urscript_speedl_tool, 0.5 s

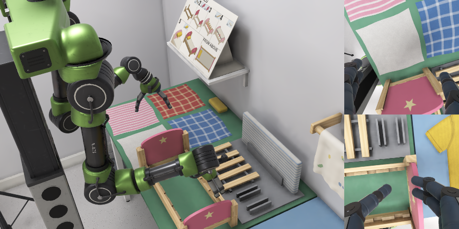R 68 1100 975, 27 96 3, 40 -8 -91, 34, tips 0 -26 145, 12 25 146, -12 25 146. L -171 1058 1439, 0 100 0, 100 0 -1, 126, tips 0 75 145, 12 -74 147, -12 -74 147. Base. Camera 1292, -5 61 79, 100 8 0

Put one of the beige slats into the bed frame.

speedl(in_tool([0.139, -0.107, 0.047, -0.02, -0.20, -0.03]), a=5) # right
rq_move(186) # right
set_thumb([0.000, 0.000, 0.000]) # right
set_index([0.000, 0.000, 0.000]) # right
set_middle([0.000, 0.000, 0.000]) # right
speedl(in_tool([0.000, 0.001, 0.000, 0.00, 0.00, 0.00]), a=5) # left
rq_move(0) # left
set_thumb([0.000, 0.000, 0.000]) # left
set_index([0.000, 0.000, 0.000]) # left
set_middle([0.000, 0.000, 0.000]) # left
set_base([0.000, 0.000, 0.000])
